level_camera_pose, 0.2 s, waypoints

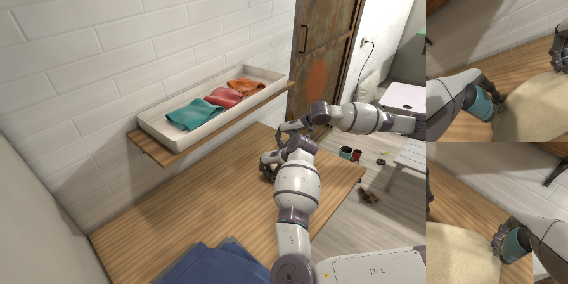R 283 806 963, -14 99 -3, -81 -10 58, 0, tips 22 53 151, 33 68 154, 5 69 153. L 187 802 768, 6 99 9, 88 -1 -48, 0, tips 24 -53 151, 32 -71 154, 6 -67 153. Base. Camera 844, -7 61 79, 99 11 0
R571702491486599497419490558000t500500500i500500500m500500500 L547701442506599509588499452000t500500500i500500500m500500500 B500500500

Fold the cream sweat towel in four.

R575691487481598501422484560000t503525488i496481491m501492496 L548690441499599513587507451000t501476489i497521491m501507497 B501500500
